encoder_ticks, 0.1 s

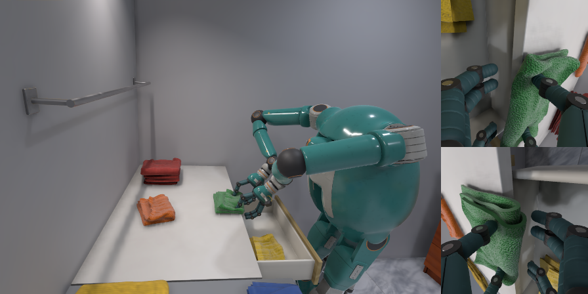R joints 75 59 -112 130 1 -68 -58, 406 -181 782, 67 10 -73, -74 2 -67, 44, tips 0 -32 145, 12 30 147, -12 30 146. L joints 88 12 -107 103 -151 84 129, 412 -64 782, 69 -4 -73, 73 1 69, 45, tips 0 32 146, 12 -30 146, -12 -30 147. Torso joints 478. Base. Camera 659 859 1356, -13 -95 -29, -99 12 6
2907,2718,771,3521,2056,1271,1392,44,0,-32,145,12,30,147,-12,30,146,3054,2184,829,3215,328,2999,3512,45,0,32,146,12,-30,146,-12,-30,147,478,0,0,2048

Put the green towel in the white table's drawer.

2867,2701,768,3519,1976,1216,1412,29,0,-26,144,12,30,147,-12,30,146,3042,2160,801,3210,276,3041,3545,30,0,27,145,12,-30,146,-12,-30,147,478,0,0,2048
